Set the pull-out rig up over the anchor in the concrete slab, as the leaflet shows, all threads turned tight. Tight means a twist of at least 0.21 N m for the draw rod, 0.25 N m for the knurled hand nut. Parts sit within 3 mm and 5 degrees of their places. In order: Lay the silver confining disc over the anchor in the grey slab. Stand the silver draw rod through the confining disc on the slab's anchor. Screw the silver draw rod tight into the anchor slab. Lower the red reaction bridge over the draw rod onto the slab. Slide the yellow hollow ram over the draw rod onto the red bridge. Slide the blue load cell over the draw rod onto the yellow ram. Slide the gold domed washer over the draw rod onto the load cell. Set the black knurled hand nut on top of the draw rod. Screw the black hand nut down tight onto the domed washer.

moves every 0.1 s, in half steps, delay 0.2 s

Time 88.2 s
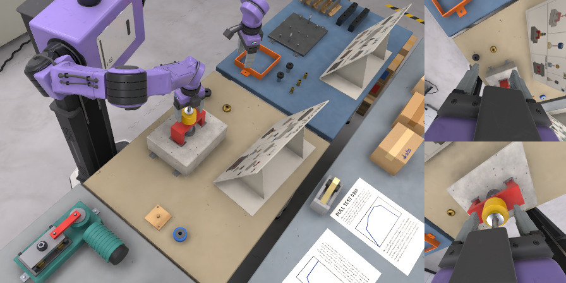C556 R502768461500600500416500446078e464668401 L551740506500600500527500404070e514668579

R505452477e476484475
R512464446
R517484414
R516508390e460518435
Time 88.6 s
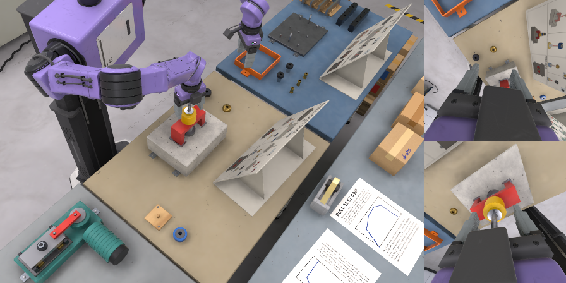C556 R503761458500600500416500446078e462665399 L551740507500600500527500404070e514668579

R512524379e457528432
R506538378e455534434
R501546376e454534440
R498552381e455540444
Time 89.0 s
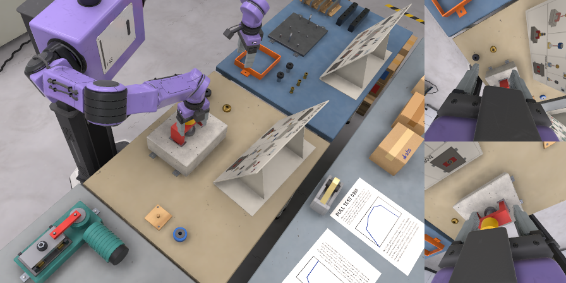C556 R506762438500600500416500446078e454667387 L551740506500600500527500404070e514668580

R496554383e456540450
R492558384e457544454
R490560384
R489562386
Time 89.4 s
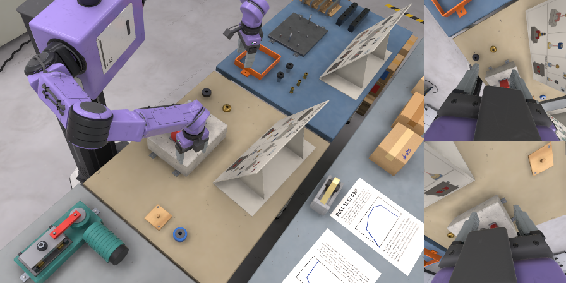C556 R506772416500600500416500446078e446675377 L551740507500600500527500404070e514668580

R487564389
R485564389e464544473
R483566391e468550477
R483568391
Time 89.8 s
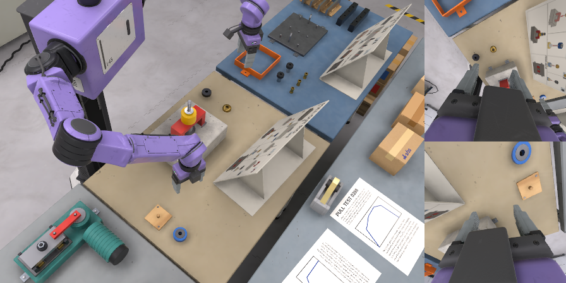C556 R504784395500600500416500446078e439682370 L551740506500600500527500404070e514668580

R484568393
R485562401
R487554415
R491540439
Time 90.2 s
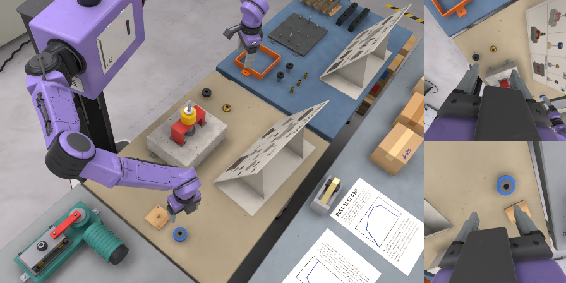C556 R500796375500600500416500446078e434691366 L551740506500600500527500404070e514668580

R494526460
R497512480
hold
hold
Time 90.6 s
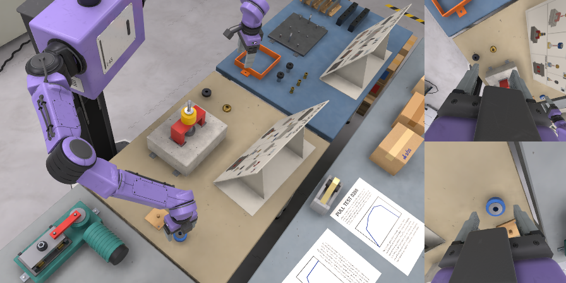C556 R499804364500600500416500446078e433696366 L551740506500600500527500404070e514668580

hold
hold
hold
R502500500
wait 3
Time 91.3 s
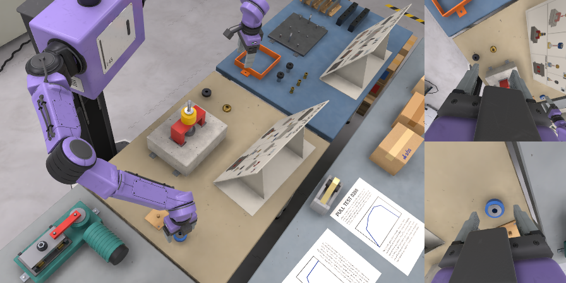C556 R499804363500600500416500446078e433696366 L551740506500600500527500404070e514668579

R500508502e500512500
R501518504
R501530504
R500534502
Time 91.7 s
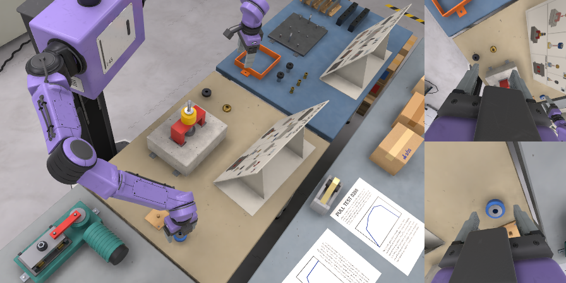C556 R499805364500600500416500446078e433697366 L551740506500600500527500404070e514668579

R500532500
R500524500
hold
R498504500500498500460
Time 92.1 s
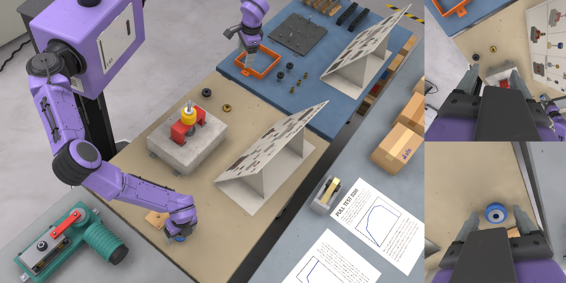C556 R499810364500600500416500446078e435700367 L551740506500600500527500404070e514668579

R500500500500498500460
R500500500500500500460
R500500502500500500490
R500498500500500500490
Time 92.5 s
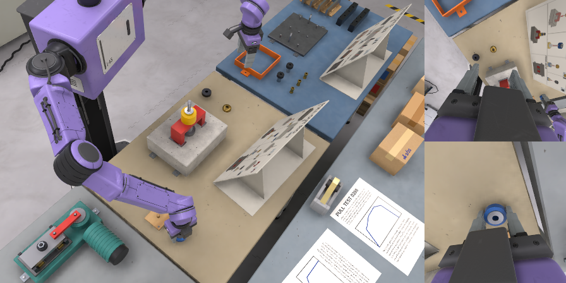C556 R499812364500600500416500445046e436701367 L551740506500600500527500404070e514668579

R500486500500500500490
R501470504
R503444520
R504420542e476456489
R506404568500502500500
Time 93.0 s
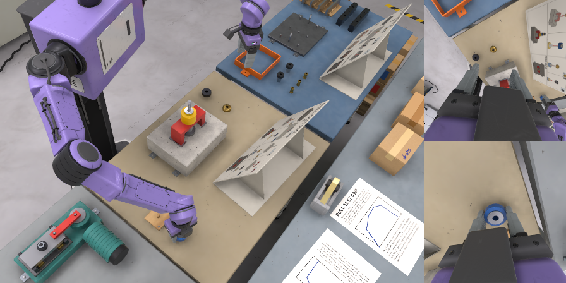C556 R499809364500600500416500445046e435700367 L552740506500600500527500404070e514668579

R509400586
R509404598
R510408606
R511412610502502502500e514450514
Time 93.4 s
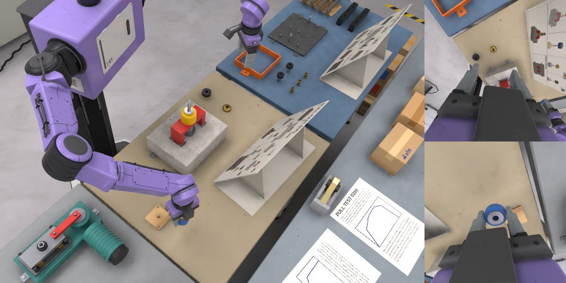C556 R500794374500600499416500446046e432690366 L551740506500600500527500404070e514668579

R509414612e521454519
R509416614e526452524
R509418614500502500500e533448531
R510420616e540450538
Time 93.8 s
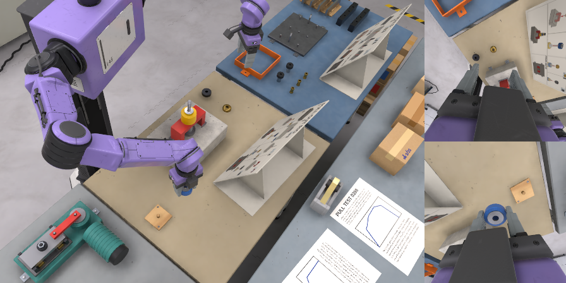C556 R502778394500600500415500447046e434681368 L551740506500600500527500404070e514668579

R510422620e543448544
R509426622e544448550
R509430622e545450556
R509432622500502500500e546454562
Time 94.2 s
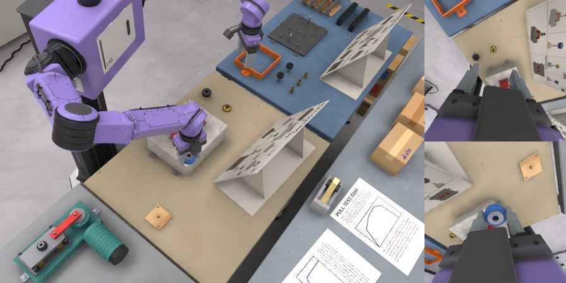C556 R504763415500600500415500448046e440671374 L551740506500600500527500404070e514668579

R509436622e545456566
R506444616e543462566
R504454605
R504466578
